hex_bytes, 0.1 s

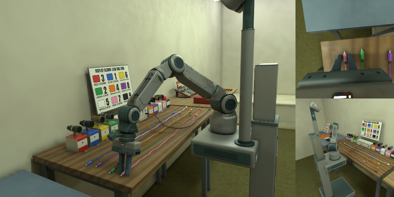R -116 425 756, -13 97 -21, -86 0 51, 19. Base. Camera 440, -1 18 98, 100 5 0

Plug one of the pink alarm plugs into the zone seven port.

8028017FC800800800FED800800800
